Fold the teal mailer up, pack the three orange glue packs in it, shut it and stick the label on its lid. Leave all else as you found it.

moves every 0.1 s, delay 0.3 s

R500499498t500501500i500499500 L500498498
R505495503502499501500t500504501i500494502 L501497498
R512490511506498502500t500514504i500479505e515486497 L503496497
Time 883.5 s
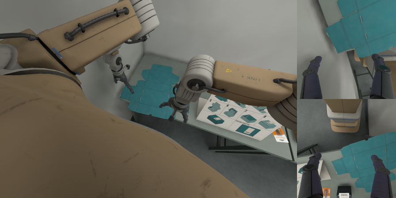C563 R530629291500600500417500556126t500426646i500574647e572542265 L456644344500600500583500444126t500575646i500426647e491536325 E534563

R517487516507497501500t500504500i500496500e514481498 L505494497
R518486517505496499500t500501499e507481498 L506494496
R517486519504496497500t500498497i500505496e502482500 L506494496
R518486519504496496500t500501499i500501498 L505495496
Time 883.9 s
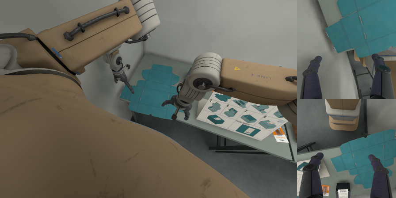C563 R534626295498600506416496554109t500435649i500561650e576538264 L457643343500600500583500444126t500575646i500426647e492536325 E534563

R517485519505497496500t500504499i500498499 L505494497
R518486518505497497500t500506500i500496500 L505494497
R518486518505496498500i500495500 L506494496
R518486518506496499500t500504500i500494500 L506494496
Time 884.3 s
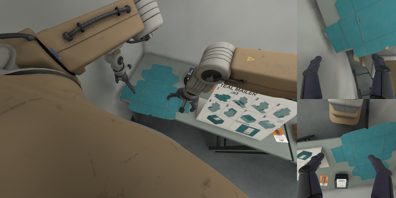C563 R541621304502599512413496549114t500434646i500565647e577532264 L459642342500600500583500444126t500575646i500426647e494534323 E534563

R518486518506496499500t500507500 L505494496
R518486518506497498500t500503500i500495500 L505494497
R518486518506497498500t500507500i500495500 L505494497
R517486518506496498500t500507500i500494500 L505494497
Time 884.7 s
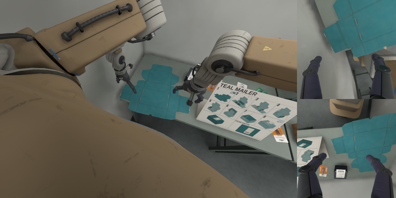C563 R549616312504598519410495544101t500441646i500559647e580528262 L461640341500600500583500444126t500575646i500426647e495532321 E534563

R518485518506496498500t500508500i500495500 L505494496
R518485518506496499500t500506500i500494500 L505494496e502491497
R518486518506496499500t500506500i500495500 L505494496e499490499
R518486518505496498500t500505500i500494500e502494498 L505494497e498490499
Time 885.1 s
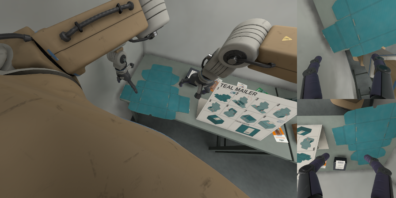C563 R556611321505596527408494538087t500450646i500553647e582525261 L463638341500600500583500444126t500575646i500426647e497531319 E534563

R518486518505497498500t500506500i500495500e500493498 L506494497e501491498
R517486518506497498500t500500499i500494500 L505493497e500491498
R518486518506496499500t500505500i500495500 L505494496e500491498
R518486518506496499500i500495500 L505494496e500491498
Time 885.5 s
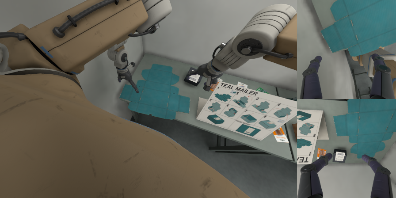C563 R563605329505594534406494533074t500456646i500547647e583522260 L465636340500600500583500444126t500575646i500426647e496526319 E534563

R514489513505497499500i500495500 L504495497e499493499
R506494505 Le498497501
Rt500509498i500486498
Rt500501500i500498500
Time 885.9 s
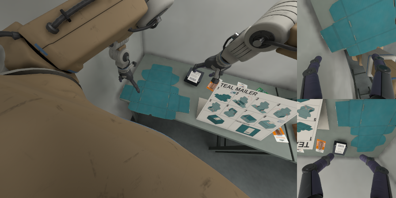C563 R570600337505591541404493527064t500461646i500541647e585520259 L467634339500600500583500444126t500575646i500426647e496523318 E534563

hold
hold
R501499497
R501498496 L501497497
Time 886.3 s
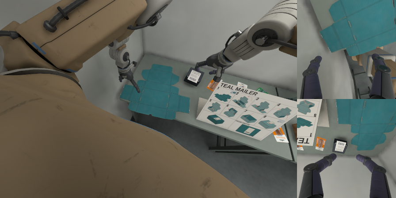C563 R570599338505591542404493527055t500464646i500535646e585520259 L467634339500600500583500444126t500575646i500426647e496522318 E534563

R500498496
hold
hold
hold
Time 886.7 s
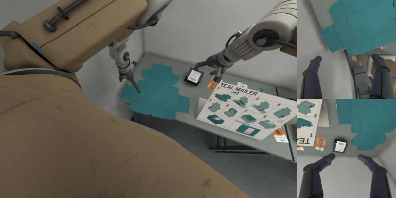C563 R570599337505591542404493527059t500462646i500537647e585520259 L468634339500600500583500444126t500575646i500426647e496522317 E534563

L500499500
L500499507502499499500
L500499521506498498500e497508505
L501499539510496496500e496513508
L500498556513495494500e494522512
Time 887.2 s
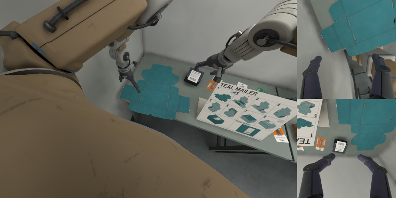C563 R570599337505591542404493527059t500462646i500537647e585520259 L468634340500600501583500444126t500575646i500426647e496522318 E534563

L499495569515495492500e491528515
L499492574517497491500e488532517
Re498501501 L501488574517500490500e484535517
L504487566514503490500e483538515
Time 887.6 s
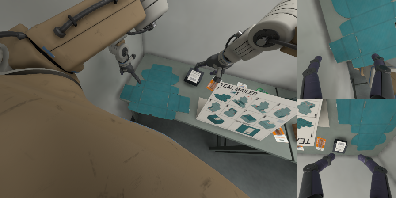C563 R570600337505591542404493527059t500462646i500537647e585520259 L468634362507598517586502450126t500575646i500426647e494530322 E534563

L508490551509506491500e480543513
L513498531502509493500e478545510
L523507512498511492500e479543506
L544509501498512487500e487538498
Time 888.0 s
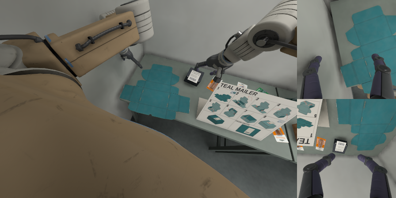C563 R570600337505591542404493527059t500462646i500537647e586520258 L470630390521592533585500448126t500575646i500426647e487545328 E534563

L565503494500511480500e497529492
L575497486499511477500e503522489
L571494478497510477500e505518488
L560494473495509480500e504516489
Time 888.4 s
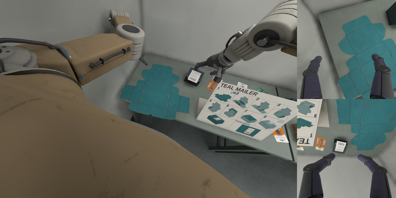C563 R570599337505591542404493527059t500462646i500537647e586520258 L487632393540588526575485435126t500575646i500426647e482559328 E534563

L545495474495508484500e504512491
L530496478495506488500e501508495
L516496486497504493500
L506497493
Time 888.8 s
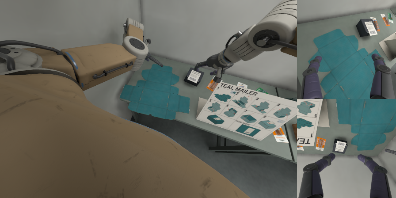C563 R570599337505591542404493527059t500462646i500537647e585520258 L512631385565575515559463429126t500575646i500426647e484566323 E534563

L502497496500500499500
L500498497
hold
hold
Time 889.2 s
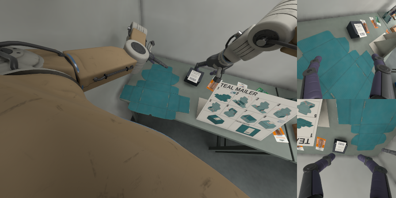C563 R570600337505591542404493527059t500462646i500537647e585520258 L517630382570571510554457428126t500575646i500426647e484567322 E534563

L500496499501501500500
L501493504503503502500
L503489510507505504500e500496502
L506484515511508507500e502495501
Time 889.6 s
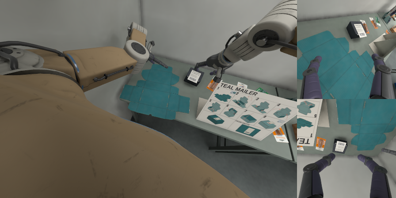C563 R570600337505591542404493527059t500462646i500537647e585520258 L517630382570571510554457428126t500575646i500426647e484567323 E534563

L509479519514511509500e503494501
L513473523517513511500e503491502
L518469524519515512500e504490502
L524464524521517513500e505489502
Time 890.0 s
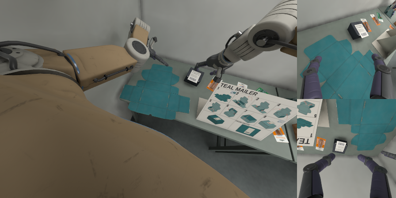C563 R570599337505591542404493527059t500462646i500537647e585520258 L519625388564575513549472417126t500575646i500426647e484565323 E534563

L530461520523519515500e505489501
L535462514524520516500e506489500
L540464508524523517500e506487500
L540470500523524517500e505489501
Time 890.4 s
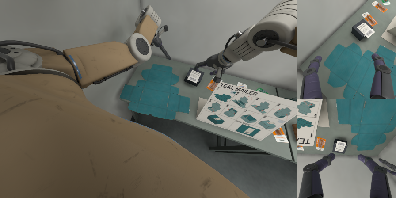C563 R570600337505591542404493527059t500462646i500537647e585520258 L528612399553582520529505404126t500575646i500426647e486561324 E534563

L538479494522524519500e503492500
L532490489521524520500e503494501
L523503485518524521500e500496502
L514514483515524522500e499496502
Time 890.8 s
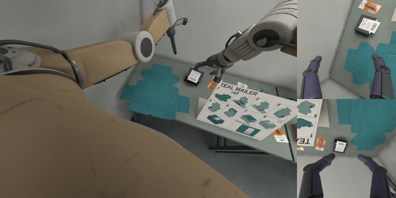C563 R570599337505591542404493527059t500462646i500537647e585520258 L544601401539586532490539408126t500575646i500426647e488557323 E534563

L502523482511521522500e498497503
L492528483508519522500e498497503
L485530484506516521500e498498502
L479529486504514520500e498496502
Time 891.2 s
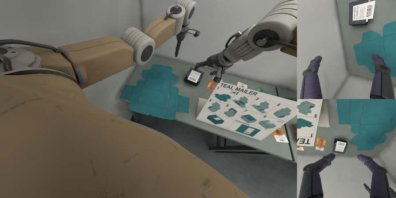C563 R570599337505591542404493527059t500462646i500537647e585520259 L550606396522588541449547428126t500575646i500426647e488557324 E534563

L477524488502511517500e500497501
L478519490501508514500e501497500
L481514491500506511500e501497500
L487507493500504506500e502496500
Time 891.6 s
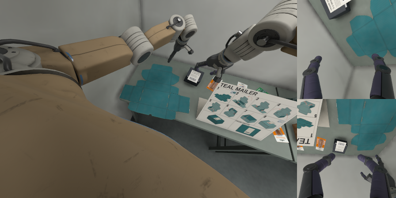C563 R570599337505591542404493527059t500462646i500537647e585520258 L543619392505589545424533443126t500575646i500426647e487558325 E534563

L492501495500502503500e502496500
Le503497499
L497498496
hold
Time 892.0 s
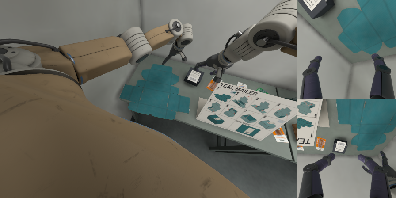C563 R570600337505591542404493527059t500462646i500537647e585520258 L538623390499589545418525449126t500575646i500426647e486558325 E534563

hold
L500495498501500499500
L507487502503503497500
L519473507508507494500e504489501
L531458511513511491500e503484503
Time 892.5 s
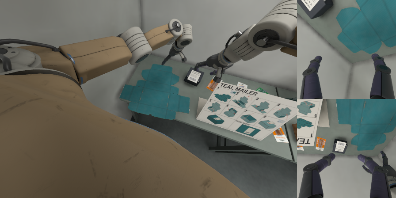C563 R570599337505591542404493527059t500462646i500537647e585520258 L538623390498589545418524449126t500575646i500426647e486558325 E534563

L542445508516516488500e502479505
L548440500515521488500e501477506
L550439488514525489500e500474506
L543449474510527493500e499471506
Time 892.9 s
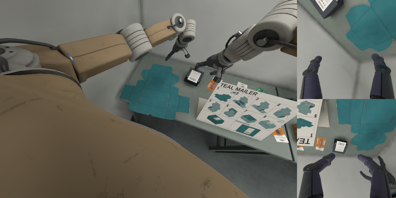C563 R570599337505591542404493527059t500462646i500537647e585520258 L549612395512582556416538462126t500575646i500426647e486553327 E534563

L531464462505528499500e498470506
L511484458499526506500e496468504
L489502458494521512500e495467506
L465516465491514519500e495470504
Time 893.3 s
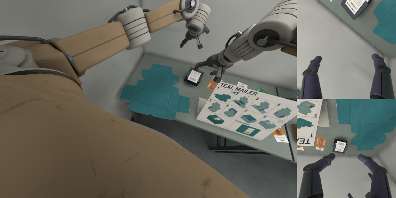C563 R570599337505591542404493527059t500462646i500537647e585520258 L569589390542569559415552500126t500575646i500426647e485542330 E534563

L446522474489506523500e494473502
L435522482488500524500e495476501
L430518489489494523500e495478500
L435512493491492521500e498483498
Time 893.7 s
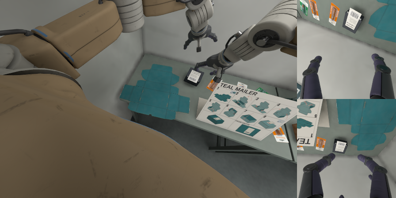C563 R570600337505591542404493527059t500462646i500537647e585520259 L563592374541581542409536520126t500575646i500426647e480530333 E534563

L447506495494491517500e499488497
L465502496496493511500e502493497
L482500497e504498498
L495499498499499502500e506501497
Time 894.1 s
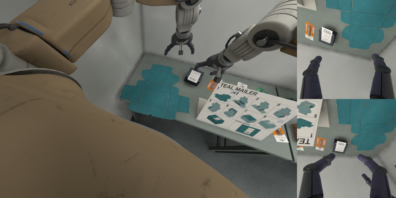C563 R570599337505591542404493527059t500462646i500537647e585520259 L536599371512594532401510510126t500575646i500426647e477522334 E534563

Le506502497
L500498498
hold
Lt500502499i500498499
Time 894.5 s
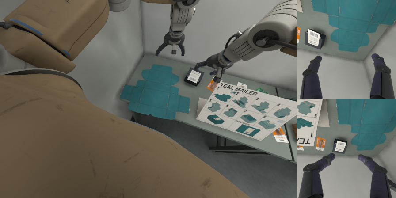C563 R570600337505591542404493527059t500462646i500537647e585520259 L529600370504595530400503505126t500575646i500426647e477521334 E534563

Lt500510494i500490495
Lt500519488i500480489
Lt500523483i500475484
Lt500519485i500480486
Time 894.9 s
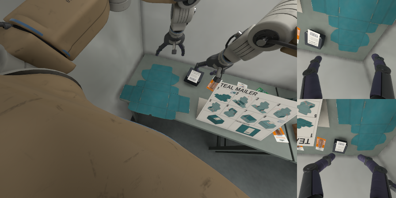C563 R570599337505591542404493527059t500462646i500537647e585520259 L529600370504595530400503505126t500576645i500425646e476521334 E534563

Lt500510491
hold
Lt500500499
hold
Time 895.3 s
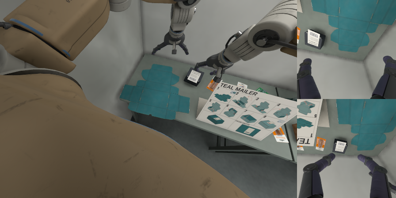C563 R570599337505591542404493527059t500462646i500537647e585520259 L529600370504595530400503505126t500600628i500401631e477521334 E534563

B497498506
B489494520
B480488538
B472483553
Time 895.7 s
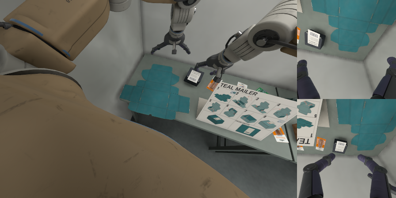C563 R570600337505591542404493527059t500462646i500537647e585520258 L529600370504595530400503505126t500601627i500398629e476521333 E534563

B468481560
B469481558
B473484549
L502501500 B483490532
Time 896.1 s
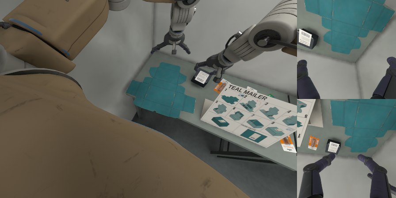C563 R570599336505591542404493527059t500462646i500537647e586519258 L529599369504595530400503505126t500601627i500398629e476520333 E534563

hold
hold
hold
hold
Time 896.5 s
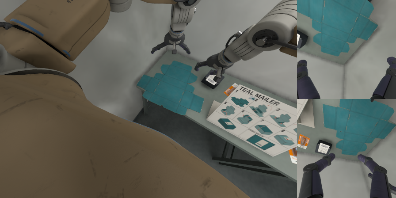C563 R571599338505591542404493527059t500462646i500537647e585520261 L529600371504595530400503505126t500601627i500398629e478521335 E534563

hold
hold
hold
hold
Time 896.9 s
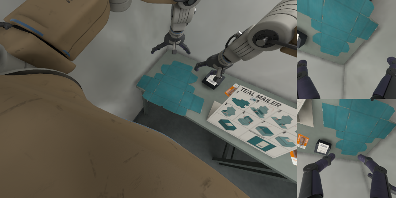C563 R570600337505591542404493527059t500462646i500537647e585520258 L529600370504595530400503505126t500601627i500398629e476521333 E534563

hold
hold
hold
R500500497 L499500498
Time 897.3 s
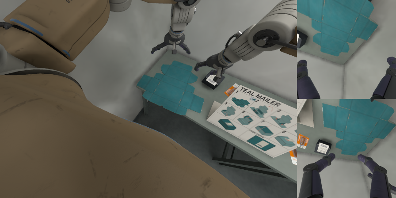C563 R570600337505591542404493527059t500462646i500537647e585520259 L529600370504595530400503505126t500601627i500398629e477521334 E534563

R500505498e501514502 L499504498e503513500
R500511498e501524502 L499511498e503522500
R500517498e501530502 L499517498e503528500
R500521498e501532502 L499522498e503530500
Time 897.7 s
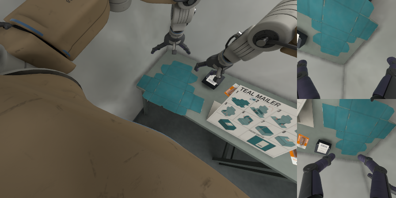C563 R570600337505591542404493527059t500462646i500537647e586521259 L529600370504595530400503505126t500601627i500398629e477522334 E534563

R500525498e501534502 L499525498e503531501
R500523497e500530502 L499523497e503529500
R500521498e499527501 L499520498e503526499
R500521498e499528501 L499521498e503527499
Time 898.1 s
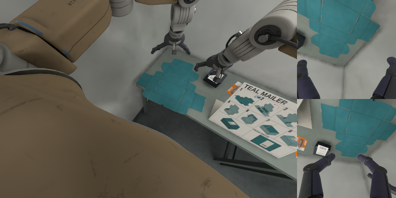C563 R570601337505591542404493527059t500462646i500537647e587525259 L529602370504595530400503505126t500601627i500398629e476526335 E534563

R499521498e499529502 L499521498e503526499
R500519498e499526501 L499519498e503523499
R500519498e499526501 L499519498e503522499
R500519498e499525501 L500518498e503522498
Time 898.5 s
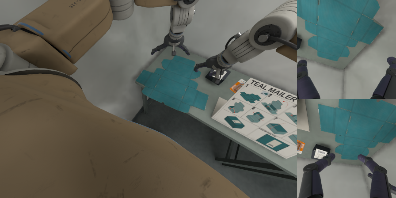C563 R570601337505591542404493527059t500462646i500537647e587527259 L529602370504595530400503505126t500601627i500398629e476527335 E534563

R499522498e499527502 L499521498e504523498
R499522498e499529502 L499522498e503524499
R500519498e499525501 L499519498e503521499
R500518498e499524501 L499518498e503521499
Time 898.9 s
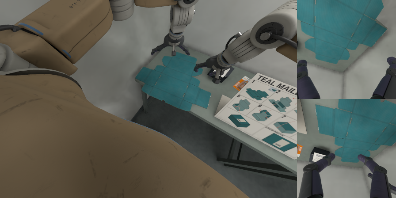C563 R570601337505591542404493527059t500462646i500537647e588528259 L529601370504595530400503505126t500601627i500398629e476527335 E534563

R500520497e499526501 L499520497e503523499
R500521498e499528501 L499521498e503524499
R500522498e499529502 L500522498e503524499
R500522498e499529502 L500521498e503524499
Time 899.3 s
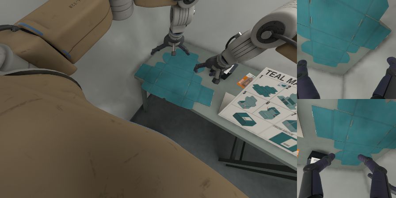C563 R570601337505591542404493527059t500462646i500537647e588530259 L528601370504595530400503505126t500601627i500398629e476527335 E534563

R500518498e499527502 L499518498e503522499
R499513498e499523502 L499513498e502519499
R500507498e499514501 L499507498
Re498507502
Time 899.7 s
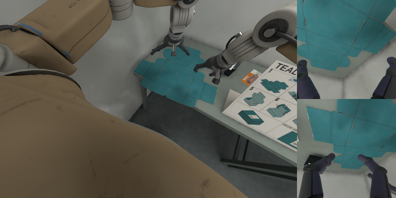C563 R570601336505591542404493527059t500462646i500537647e588532259 L528601369504595530400503505126t500601627i500398629e476526335 E534563

R500499498
hold
hold
E499500
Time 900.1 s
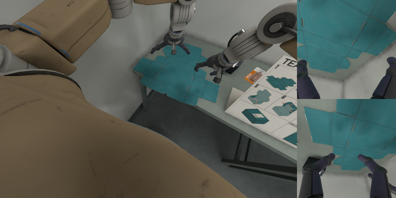C563 R570599336505591542404493527059t500462646i500537647e588532259 L528600369504595530400503505126t500601627i500398629e475526335 E534563

E486497
E459491
E425483
E399477
E390475
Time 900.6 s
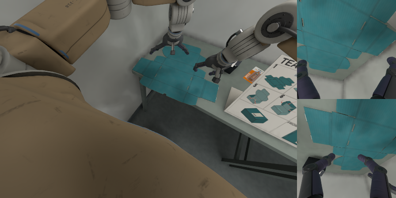C562 R564600340503591542403493522059t500462646i500537647e587533263 L521600370503595530400503500126t500601627i500398629e470526333 E531562

E402478
E432485
hold
hold
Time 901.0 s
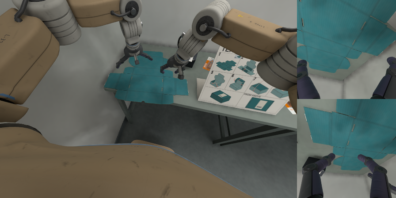C557 R515601356486591540402493481059t500462646i500537647e566534295 L463602366490595529409503459126t500601627i500398629e432528312 E507557

hold
hold
hold
hold
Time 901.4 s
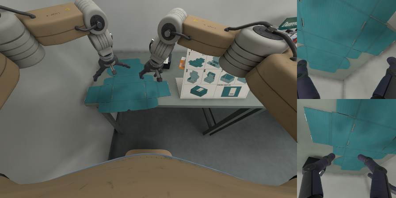C555 R498602356481591537405493469059t500462646i500537647e557535303 L446602360486595527415503448126t500601627i500398629e422528302 E500555

R504512514503505506500 L495504504502499500500t500498502i500503502
R506526530506510511500 L489510510504498501500t500496503i500506504e501504501
R509534539508513514500 L486514514504497501500t500495504i500505503e501502500
R509533540509513514500 L487513515505497501500t500495504i500505502e503504501
R510534537510513514500 L486512514505497501500t500496504i500505502e502507501
R508532530509513514500 L486512513505497501500t500497503i500505503
